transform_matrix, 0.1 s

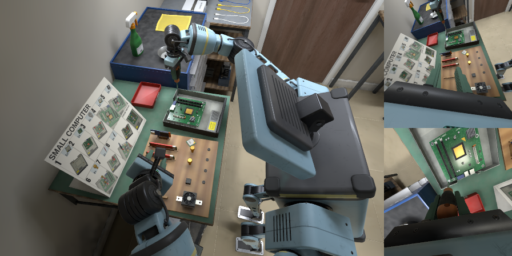R 609 -406 182, -3 -1 -100, 26 97 -1, 33. L 528 133 326, 16 -79 -59, -87 17 -47, 35. Base. Camera 365 417 911, 11 -57 -81, -98 -20 0
right matrix: -0.965 0.260 -0.027 0.609 0.260 0.965 -0.007 -0.406 0.024 -0.014 -1.000 0.182; gripper: 0.033
left matrix: -0.474 -0.866 0.157 0.528 -0.581 0.174 -0.795 0.133 0.661 -0.468 -0.586 0.326; gripper: 0.035
base: 0.000 0.000 0.000

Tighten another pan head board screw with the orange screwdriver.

right matrix: -0.965 0.261 -0.028 0.609 0.261 0.965 -0.007 -0.406 0.025 -0.014 -1.000 0.182; gripper: 0.000
left matrix: -0.474 -0.867 0.157 0.528 -0.581 0.174 -0.795 0.133 0.661 -0.468 -0.586 0.325
